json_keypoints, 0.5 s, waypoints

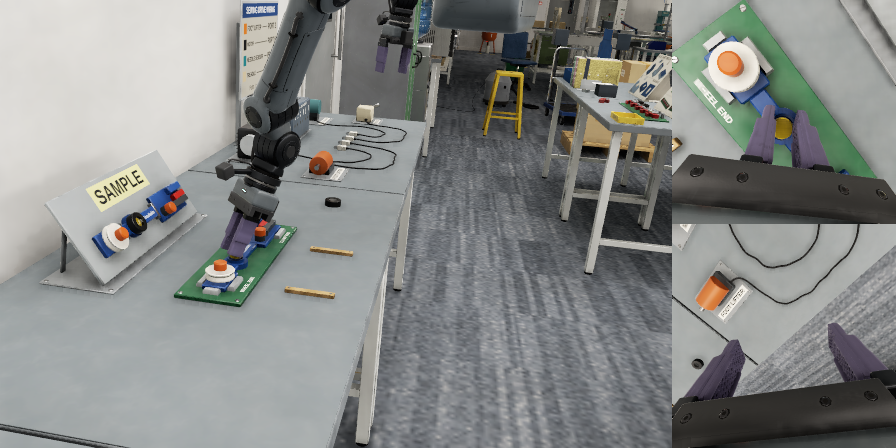R 339 -409 306, 8 3 -100, -38 -92 -6, 94. L 317 506 47, 24 33 -91, 82 -57 1, 22. Base. Camera -288 1481 508, 36 -87 -33, -92 -40 6
{"right": {"points": [328.8, -413.0, 425.9, 360.1, -356.3, 310.0, 317.3, -461.7, 302.9]}, "left": {"points": [288.3, 466.2, 156.9, 334.2, 494.0, 47.6, 299.5, 518.1, 47.3]}, "base": [0.0, 0.0, 0.000]}

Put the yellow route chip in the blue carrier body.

{"right": {"points": [328.8, -413.0, 426.0, 360.1, -356.3, 310.0, 317.2, -461.7, 302.9]}, "left": {"points": [288.3, 465.6, 150.2, 325.2, 499.8, 40.7, 308.7, 511.2, 40.6]}, "base": [0.0, 0.1, 0.000]}
